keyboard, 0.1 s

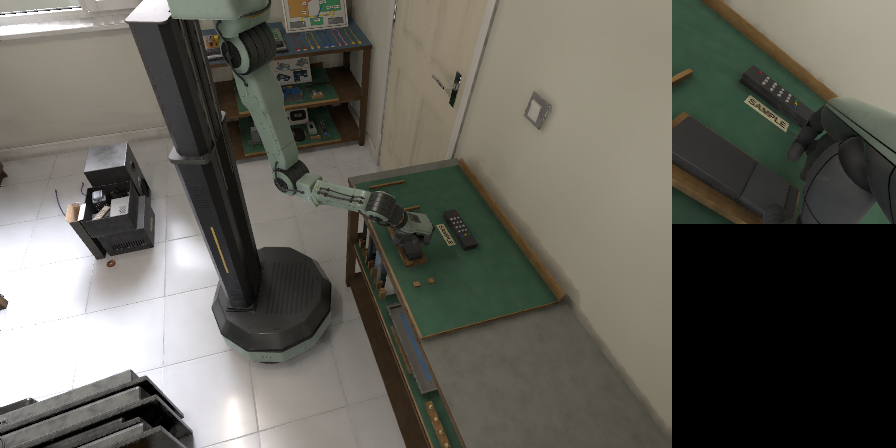R 255 1005 813, 6 100 1, 97 -6 25, 34, tips 21 20 134, 21 93 135, 8 52 89, -14 48 79. Camera 1087, 0 75 66, 100 0 0

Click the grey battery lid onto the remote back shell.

> a4 r11 s1 k2 l3 z8 thumb 0 -3 5 index 0 3 6 middle 0 0 1
